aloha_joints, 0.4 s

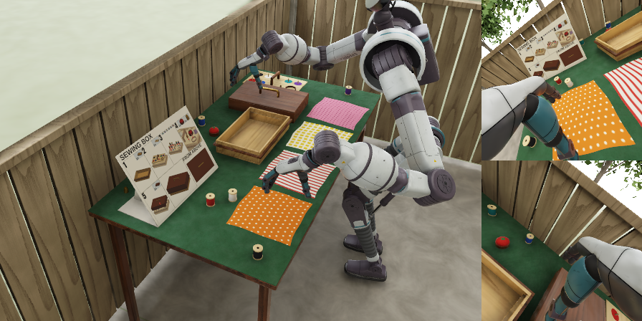R joints 73 31 -48 116 28 -98 53, 714 -69 166, 0 0 -100, 100 0 0, 119, tips 21 -14 152, 30 130 154, 6 130 155. L joints -10 36 62 123 69 -83 -16, 350 649 140, 0 0 -100, -100 0 0, 119, tips 21 13 152, 30 -130 154, 6 -130 154. Torso joints 451. Base. Camera 153 1893 1158, 23 -78 -58, -96 -29 1
[-0.179, 0.633, 1.084, 2.153, 1.203, -1.449, -0.276, 1.00, 0.021, 0.013, 0.152, 0.030, -0.130, 0.154, 0.006, -0.130, 0.154, 1.267, 0.537, -0.829, 2.026, 0.487, -1.710, 0.930, 1.00, 0.021, -0.014, 0.152, 0.030, 0.130, 0.154, 0.006, 0.130, 0.155, 0.451, 0.000, 0.000, 0.000]

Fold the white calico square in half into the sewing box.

[-0.180, 0.631, 1.086, 2.152, 1.205, -1.449, -0.278, 1.00, 0.021, 0.013, 0.152, 0.030, -0.130, 0.154, 0.006, -0.130, 0.154, 1.268, 0.536, -0.830, 2.029, 0.485, -1.712, 0.932, 1.00, 0.021, -0.014, 0.152, 0.030, 0.130, 0.154, 0.006, 0.130, 0.155, 0.451, -0.028, 0.032, -0.018]
